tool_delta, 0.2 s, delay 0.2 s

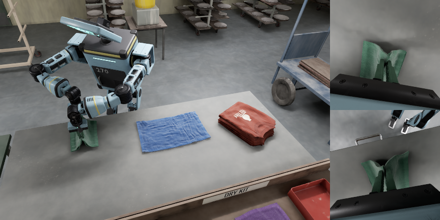R -567 1101 1161, 1 100 -1, 95 -1 30, 8. L -510 1102 980, 0 100 -1, -95 0 -30, 8. Base. Camera 2004, 2 66 75, 100 -3 0

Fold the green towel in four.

R500494454500500500499 L501506453500500500499 B500500500
